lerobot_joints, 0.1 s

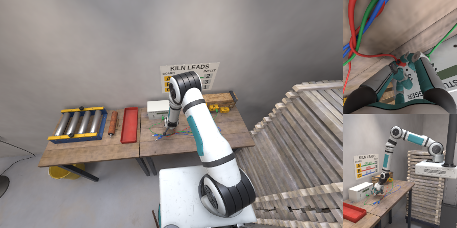R joints -17 61 107 25 -19 -10, 612 129 31, 49 0 -87, 87 1 49, 43, tips 0 28 100, 13 -2 144, 18 24 147, -18 25 146, -13 -1 144. Torso joints 857. Base. Camera 16 181 974, 59 -6 -81, -10 -100 0
{"j1.pos": -16.6, "j2.pos": 61.3, "j3.pos": 107.4, "j4.pos": 25.2, "j5.pos": -18.9, "j6.pos": -9.8, "grip.pos": 27, "thumb_x.pos": 0.0, "thumb_y.pos": 28.1, "thumb_z.pos": 99.9, "index_x.pos": 12.6, "index_y.pos": -2.0, "index_z.pos": 143.7, "middle_x.pos": 17.7, "middle_y.pos": 24.4, "middle_z.pos": 146.8, "ring_x.pos": -17.7, "ring_y.pos": 24.8, "ring_z.pos": 146.3, "little_x.pos": -12.9, "little_y.pos": -1.2, "little_z.pos": 143.9, "t1.pos": 857.2, "forward.pos": 0.0, "left.pos": 0.0, "turn_left.pos": 0.0}

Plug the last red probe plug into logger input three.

{"j1.pos": -16.5, "j2.pos": 61.8, "j3.pos": 107.0, "j4.pos": 25.0, "j5.pos": -19.2, "j6.pos": -9.6, "grip.pos": 27, "thumb_x.pos": 0.0, "thumb_y.pos": 27.5, "thumb_z.pos": 99.1, "index_x.pos": 0.0, "index_y.pos": -1.1, "index_z.pos": 136.2, "middle_x.pos": 17.7, "middle_y.pos": 24.5, "middle_z.pos": 146.7, "ring_x.pos": -17.7, "ring_y.pos": 25.0, "ring_z.pos": 146.3, "little_x.pos": 0.2, "little_y.pos": -0.8, "little_z.pos": 136.2, "t1.pos": 857.3, "forward.pos": 0.0, "left.pos": 0.0, "turn_left.pos": 0.0}
